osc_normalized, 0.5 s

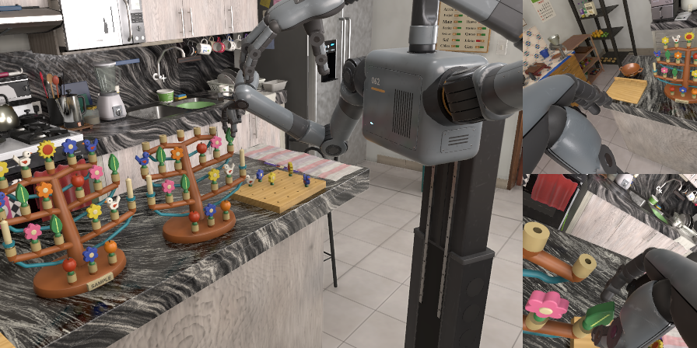R 362 -591 306, 3 -7 -100, 4 -100 7, 17, tips 16 23 124, 26 69 125, 6 44 74, -13 40 66. L 531 278 641, -2 -34 -94, -96 26 -7, 96, tips 17 13 122, 29 -106 123, 6 -107 125, -18 -107 121. Base. Camera 836 969 743, -33 -88 -35, -93 36 -3

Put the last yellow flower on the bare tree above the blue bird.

[0.001, 0.000, 0.156, 0.000, 0.000, 0.000, 0.64, 0.000, 0.000, 0.000, 0.000, 0.000, 0.000, 0.000, 0.000, 0.000, 0.000, 0.000, 0.000, 0.000, 0.000, 0.000, 0.000, 0.000, 0.000, -1.00, 0.000, 0.000, 0.000, 0.000, 0.000, 0.000, 0.000, 0.000, 0.000, 0.000, 0.000, 0.000, 0.000, 0.000, 0.000]
